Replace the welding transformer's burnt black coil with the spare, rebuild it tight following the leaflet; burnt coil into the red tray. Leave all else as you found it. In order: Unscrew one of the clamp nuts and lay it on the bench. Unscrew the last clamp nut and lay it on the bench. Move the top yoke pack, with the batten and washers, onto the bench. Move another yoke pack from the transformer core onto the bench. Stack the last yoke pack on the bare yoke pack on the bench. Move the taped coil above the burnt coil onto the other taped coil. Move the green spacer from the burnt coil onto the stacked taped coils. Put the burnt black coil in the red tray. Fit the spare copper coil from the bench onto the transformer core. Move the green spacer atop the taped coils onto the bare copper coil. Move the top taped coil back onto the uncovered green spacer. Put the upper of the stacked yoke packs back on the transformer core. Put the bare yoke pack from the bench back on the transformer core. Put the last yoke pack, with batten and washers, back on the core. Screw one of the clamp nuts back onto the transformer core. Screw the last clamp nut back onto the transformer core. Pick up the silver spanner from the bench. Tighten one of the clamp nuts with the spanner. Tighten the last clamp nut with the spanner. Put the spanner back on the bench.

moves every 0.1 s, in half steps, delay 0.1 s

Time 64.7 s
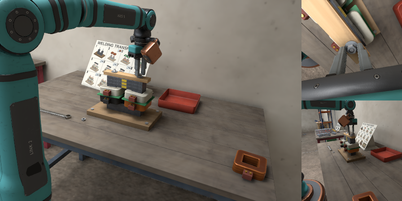C523 R492582496500600501579500561024

R500498498500550500489
hold
hold
hold
R500498500500496500500
R500498500500462500500
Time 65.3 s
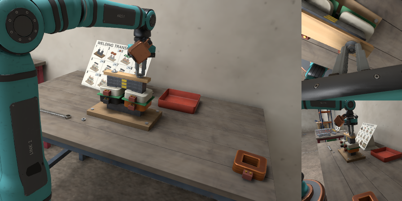C523 R492582496500600500594500533017

R500498500500416500500
R500498500500380500500
R500498500500368500500
R500498500500366500500
R498498498502366500500
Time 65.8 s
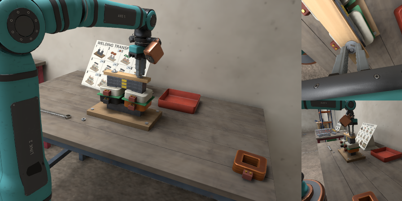C523 R492582496499600499549501587017

R498498498502366500500
R498498498502368498500
R498498498502368498500
R498498498502368500500
R498498498500366500500
